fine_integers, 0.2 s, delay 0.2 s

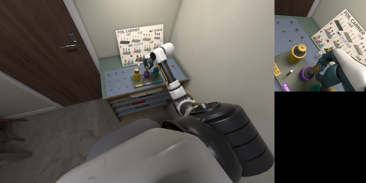R 516 -344 137, 0 0 -100, 97 24 0, 13, tips 13 33 123, 23 65 126, 6 57 123, -11 43 56, -22 42 51. Base. Camera 60 -37 671, 47 -22 -86, -42 -91 0
51575,-34393,13748,19286,24748,-15,1337,1268,3284,12294,2317,6505,12578,590,5736,12266,-1054,4272,5564,-2197,4158,5123,0,0,0

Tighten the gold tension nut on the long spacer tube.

51545,-34492,13807,18897,25014,-44,0,2687,5995,11108,2058,4237,11685,529,5381,12185,-1077,4303,5519,-2115,4066,5195,-7,13,5
